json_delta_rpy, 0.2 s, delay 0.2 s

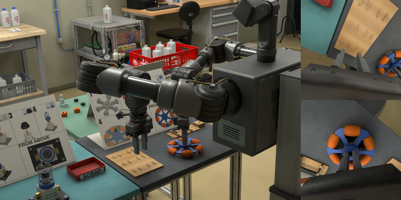R 425 30 889, 0 0 -100, -66 75 0, 11. L 429 266 932, 0 0 -100, 20 -98 0, 37. Base. Camera -805 1187 1697, 73 -58 -34, -64 -77 -5

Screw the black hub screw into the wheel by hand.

{"right": {"position": {"x": -0.8, "y": -0.1, "z": -0.1}, "rotation": {"roll": 0.0, "pitch": 0.0, "yaw": 11.8}, "grip": 0.24}}
